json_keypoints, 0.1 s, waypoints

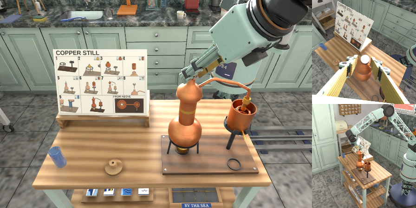R 761 195 406, -9 -62 -78, -98 18 -3, 51. Base. Camera 1178 471 702, -52 -55 -65, -73 69 0
{"arm": {"points": [771.7, 269.0, 499.6, 796.2, 188.9, 406.7, 726.2, 201.4, 404.6]}, "base": [0.0, 0.0, 0.000]}

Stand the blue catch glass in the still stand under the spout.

{"arm": {"points": [771.7, 269.3, 529.4, 796.2, 188.7, 436.8, 726.2, 201.5, 434.5]}, "base": [-0.2, 0.2, 0.000]}
